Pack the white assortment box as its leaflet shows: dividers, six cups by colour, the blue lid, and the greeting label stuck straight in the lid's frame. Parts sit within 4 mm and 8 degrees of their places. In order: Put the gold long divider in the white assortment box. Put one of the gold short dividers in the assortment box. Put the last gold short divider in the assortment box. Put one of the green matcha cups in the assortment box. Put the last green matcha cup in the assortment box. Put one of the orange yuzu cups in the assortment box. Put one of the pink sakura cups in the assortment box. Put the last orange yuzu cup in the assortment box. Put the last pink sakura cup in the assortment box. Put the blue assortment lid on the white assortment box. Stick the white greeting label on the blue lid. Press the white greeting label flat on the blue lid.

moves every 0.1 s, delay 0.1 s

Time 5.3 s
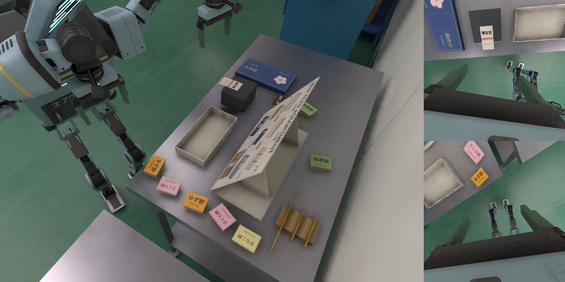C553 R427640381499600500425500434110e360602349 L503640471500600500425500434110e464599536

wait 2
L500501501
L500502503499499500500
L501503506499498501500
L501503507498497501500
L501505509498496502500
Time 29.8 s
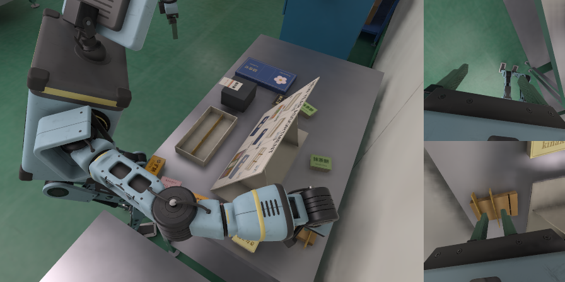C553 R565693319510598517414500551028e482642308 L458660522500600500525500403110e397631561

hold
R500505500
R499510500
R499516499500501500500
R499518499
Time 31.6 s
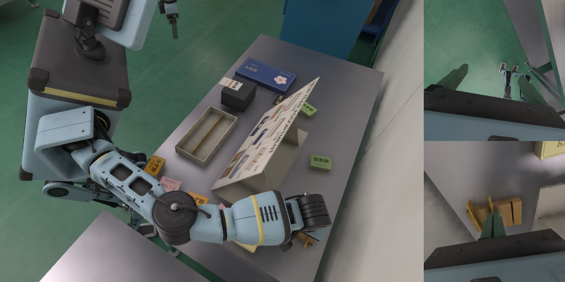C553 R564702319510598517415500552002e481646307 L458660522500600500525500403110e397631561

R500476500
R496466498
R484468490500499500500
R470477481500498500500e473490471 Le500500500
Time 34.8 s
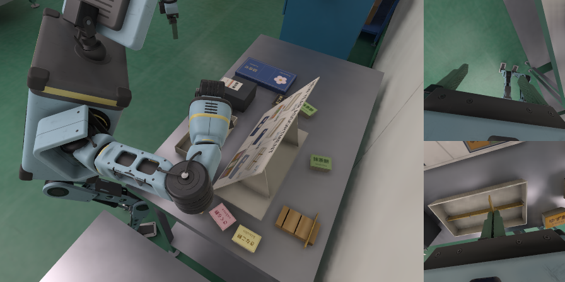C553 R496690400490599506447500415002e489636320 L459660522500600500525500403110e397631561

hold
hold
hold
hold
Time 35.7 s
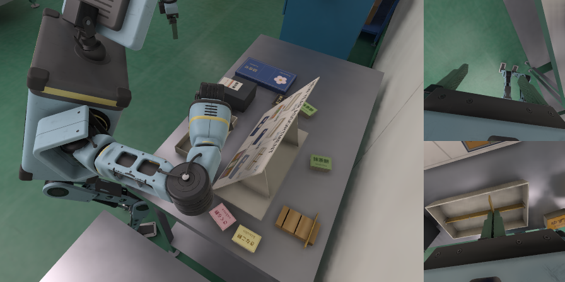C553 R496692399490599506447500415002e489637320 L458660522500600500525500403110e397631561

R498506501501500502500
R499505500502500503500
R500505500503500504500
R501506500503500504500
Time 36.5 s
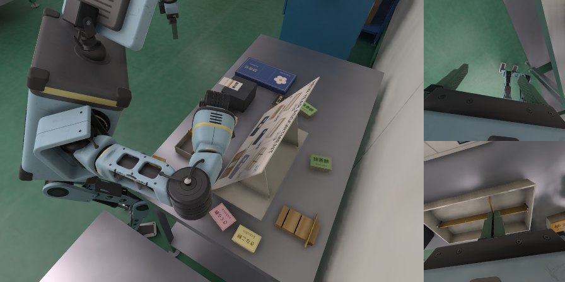C553 R495698400482598510447499415002e489641319 L458660522500600500525500403110e397631561

R500508500
R500508500
R500508500
R500506500
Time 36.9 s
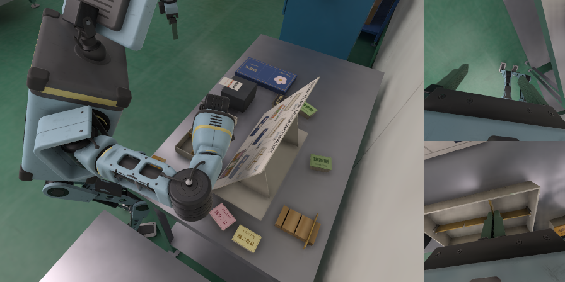C553 R495702400482598510447499415002e489643319 L458660522500600500525500403110e397631561

R500503500500500500518
R500501500
hold
hold
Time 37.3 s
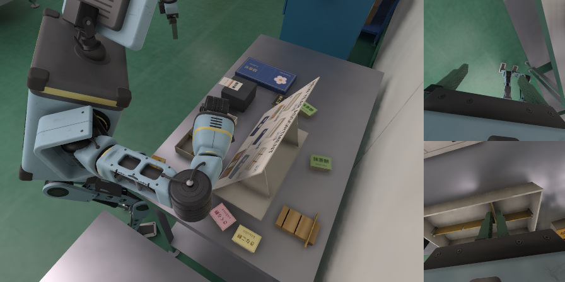C553 R495704400482598510447499415017e489644319 L458660522500600500525500403110e397631561

hold
hold
R500493500
R500484500
R500471498e498485499
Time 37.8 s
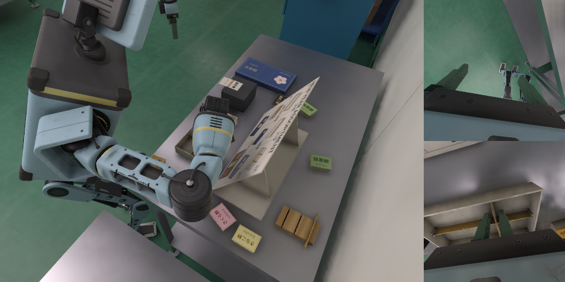C553 R495703400482598510447499415020e489643319 L458660522500600500525500403110e397631561

R499463494499500499500e496481495
R497465482498500497500e490483487
R494474470498500496500e483486476
R492483457497500494500e475492465
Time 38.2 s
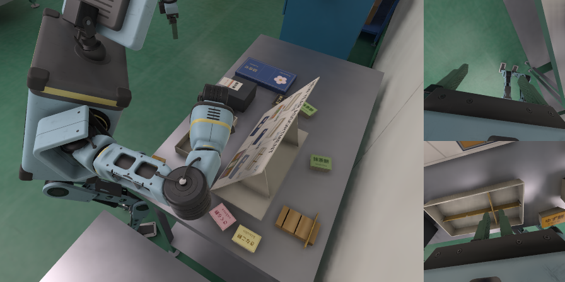C553 R495689396484598509447499415020e487636316 L458660522500600500525500403110e397631561

R491489448495500492500
R491492447495500492500
R492493452496500493500
R494495464496500495500
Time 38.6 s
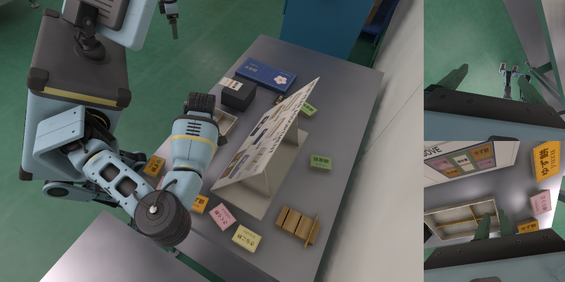C553 R491683376495600503447500415020e475635300 L458660522500600500525500403110e397631561

R497497477497500497500
R499499490
R500500497
hold
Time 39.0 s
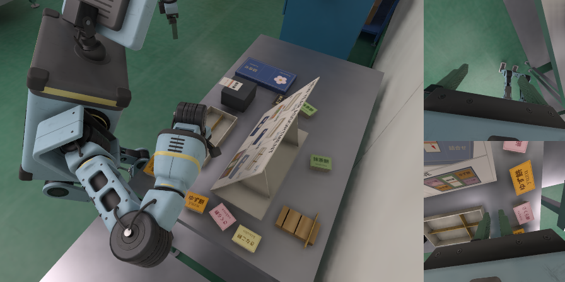C553 R489682365500600500447500415020e466637292 L458660522500600500525500403110e397631561

hold
B504501499
B514506497
B529511494
B542516491
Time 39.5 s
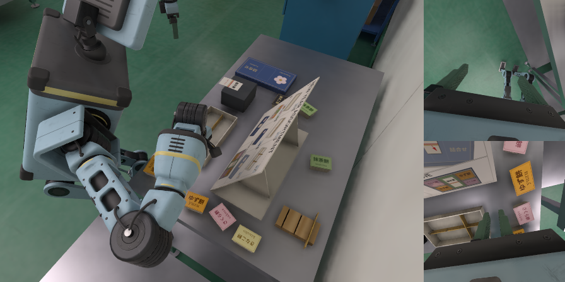C553 R490681365500600500447500415020e468637293 L460660522500600500524500403110e400631562

B550519490
B551520490
B546518490
B536513492
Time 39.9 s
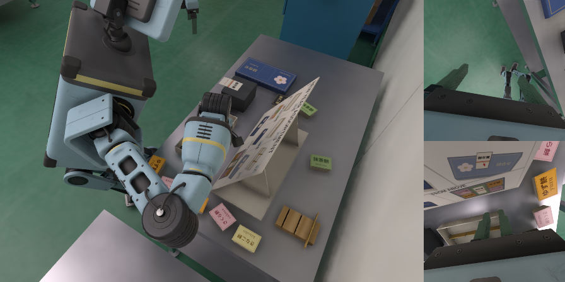C553 R507682375500600500445500417020e482637303 L481660533500600500522500402110e421631574

B522508495
R498499498500500499500
hold
hold
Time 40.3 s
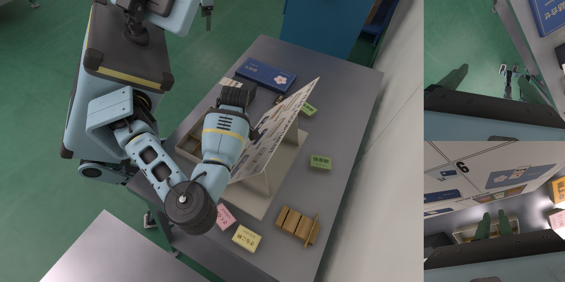C553 R517682380500600500443500418020e489637308 L494661538500600500520500402110e434631580

hold
hold
hold
hold
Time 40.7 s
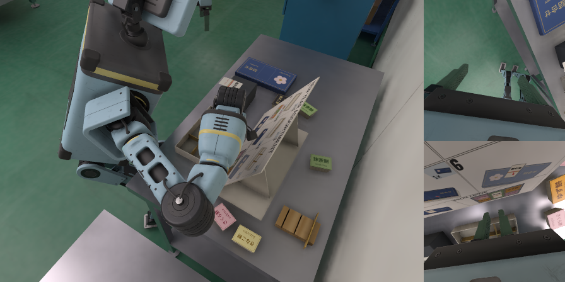C553 R515682379500600500444500417020e489637308 L492660538500600500520500402110e433631579

R497496493500501500508
R494492485500503500500
R488485473500507501500
R482480462501509501500
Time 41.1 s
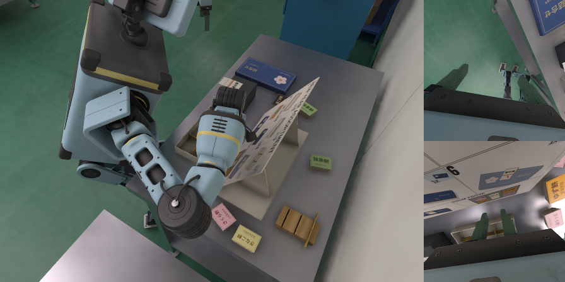C553 R514680377501600500442500419028e486638306 L492660538500600500520500402110e433631579

R479478455501510501500
R478481451501510501500
R477486449500509501500
R477493449500508502500
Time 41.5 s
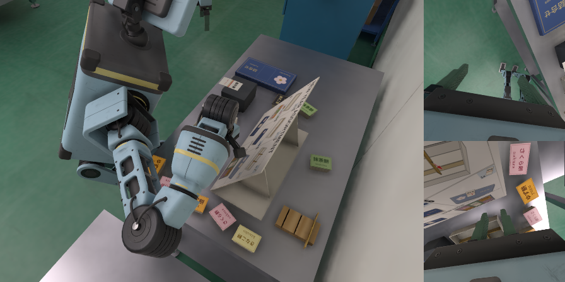C553 R506671359500600502431501428028e467643297 L492660538500600500520500402110e433631580

R479499452500507502500
R483503456500506501500e453513495
R490506457500509501500e454503498 Le499498500
R498509455501515502500e458494501
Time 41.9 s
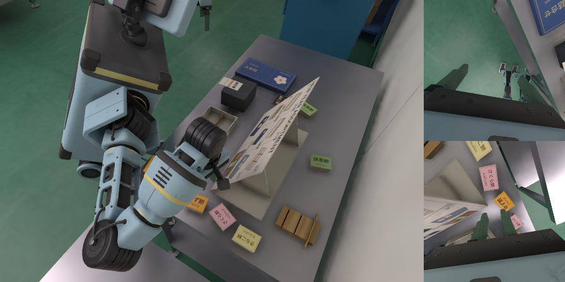C553 R497670338498600503424501435028e446650293 L492660538500600500520500402110e433631580

R509512455502523502500e470484502
R522513457503530502500e484479501
R533515460504535501500e502477501
R540516462505538501500
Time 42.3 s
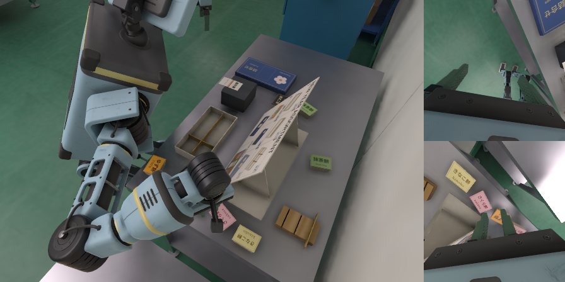C553 R500675319497600508407500462028e433645293 L492660538500600500520500402110e433631579

R544515467505537500500
R547515474504533499500
R549515484503527499500
R552514493503522498500
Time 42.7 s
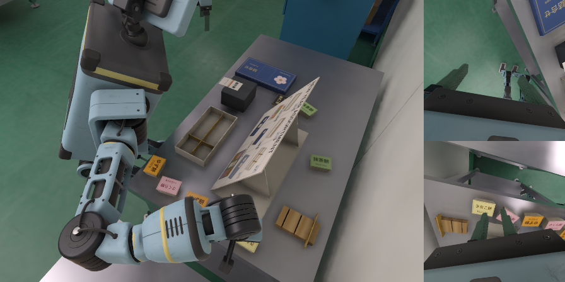C553 R517681305501599515401499514028e441641293 L492660538500600500520500402110e433631579

R555513502502516498500
R557512510501512499500
R559511515501509499500
R560511517501507499500
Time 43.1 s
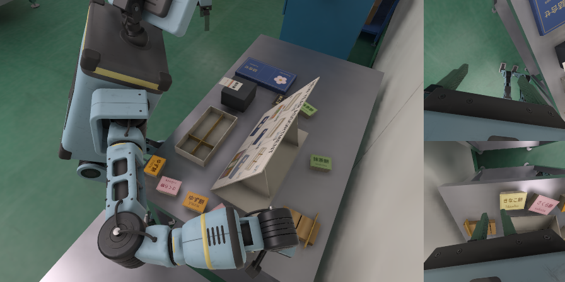C553 R540687304506598517408499539028e460645295 L492660538500600500520500402110e433631579

R558511518501507499500
R555510518501507499500e551508525
R546508515500505498500e541503523
R533505511500503498500
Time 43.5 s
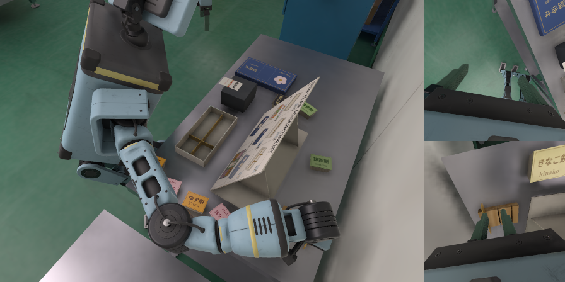C553 R563692310508598518413498549028e483650303 L492660538500600500520500402110e433631579

R518503507500502499500
R508501504
hold
hold
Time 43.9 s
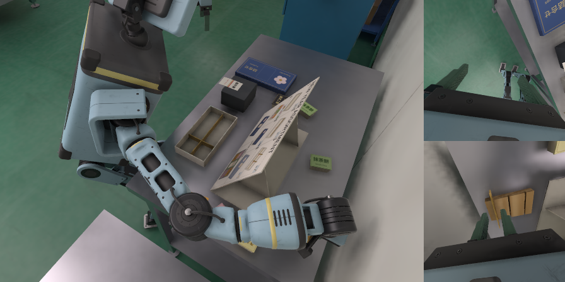C553 R572693313510598518414499552028e491650309 L492660538500600500520500402110e433631579

hold
hold
R500504501
R500510501
R500516501
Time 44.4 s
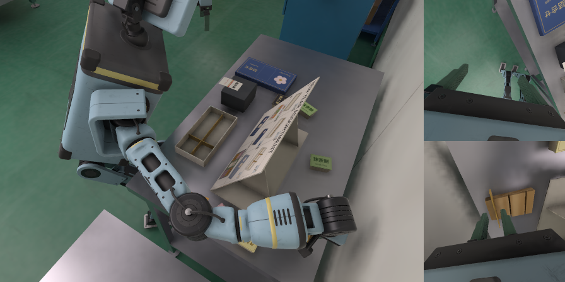C553 R573694313510598517414500551028e491650309 L492660538500600500520500402110e433631579

R500518501
R500515501
R500509501
R500504500
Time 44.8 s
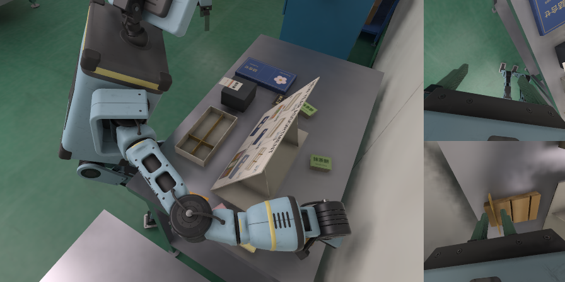C553 R573700314510598517414500552028e490652308 L492660538500600500520500402110e433631579

R500501500
hold
R500500500499500500472
hold
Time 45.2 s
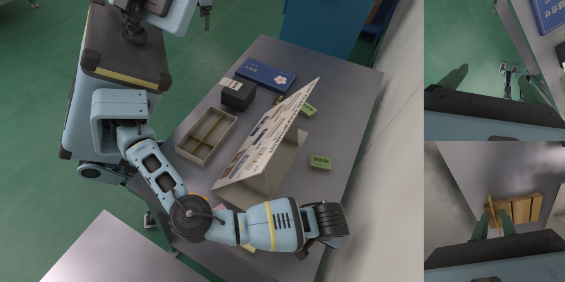C553 R573701314510598517414500552028e490653308 L492660538500600500520500402110e433631579

R500500500500500500500
hold
hold
hold
